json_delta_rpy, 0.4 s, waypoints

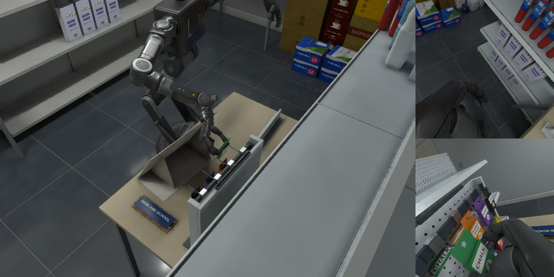R 536 -630 277, 86 -16 -49, -19 -98 0, 45, tips 15 14 124, 24 74 125, 6 74 125, -10 42 56, -22 42 51. L 418 333 372, 26 -68 -69, -42 -72 55, 63, tips 15 -7 124, 24 -86 126, 6 -85 125, -10 -40 66, -21 -39 60. Base. Camera 903 -1482 1279, -32 62 -71, 89 45 0

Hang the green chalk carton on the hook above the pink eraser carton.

{"right": {"position": {"x": 21.6, "y": -4.1, "z": -4.4}, "rotation": {"roll": 0.1, "pitch": -0.6, "yaw": 0.0}, "grip": 0.32, "thumb": {"thumb_x": 0.3, "thumb_y": 11.6, "thumb_z": -1.7}, "index": {"index_x": -0.6, "index_y": -6.5, "index_z": -1.0}, "middle": {"middle_x": 0.4, "middle_y": -5.3, "middle_z": -1.6}, "ring": {"ring_x": 0.3, "ring_y": -0.1, "ring_z": 0.0}, "little": {"little_x": 0.7, "little_y": -0.9, "little_z": 0.8}}, "left": {"position": {"x": 0.1, "y": -0.1, "z": 0.0}, "thumb": {"thumb_x": 0.1, "thumb_y": -0.1, "thumb_z": 0.0}, "ring": {"ring_x": -0.1, "ring_y": 0.1, "ring_z": 0.0}, "little": {"little_x": 0.3, "little_y": 0.0, "little_z": 0.0}}, "base": {"forward": 0.1, "left": 0.2, "turn_left": 0.0}}
